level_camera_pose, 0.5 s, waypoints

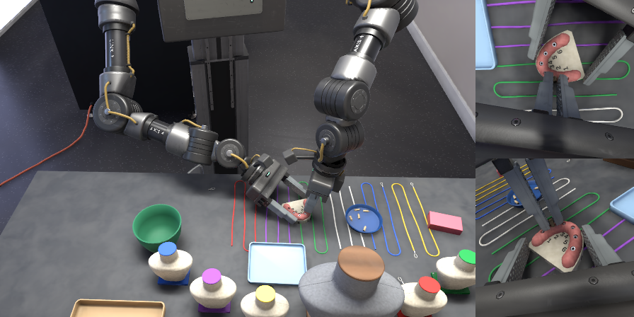R 132 741 602, 78 43 -46, -51 0 -86, 73. L 155 720 589, -19 98 -4, 32 11 94, 7. Camera 759, -1 69 72, 100 2 0
R533685400578543454449500414073 L539680397481598496532511594007

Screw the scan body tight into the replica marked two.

R533685400578543454449500414061 L539680397480598495512508599013
